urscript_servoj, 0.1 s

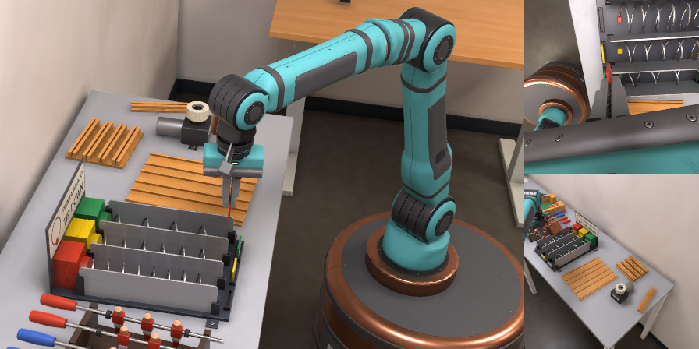R joints -61 14 78 0 88 129, 423 640 1008, 0 -1 -100, 93 36 0, 3. Base. Camera 51 1907 2013, 20 -79 -58, -95 -30 9
servoj([-1.0591, 0.2359, 1.3671, -0.0079, 1.5372, 2.2597])
rq_move(248)
set_base([0.000, 0.000, 0.0000])

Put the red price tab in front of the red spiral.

servoj([-1.1189, 0.2929, 1.3372, -0.0008, 1.5110, 2.4496])
rq_move(255)
set_base([0.000, 0.000, -0.0003])
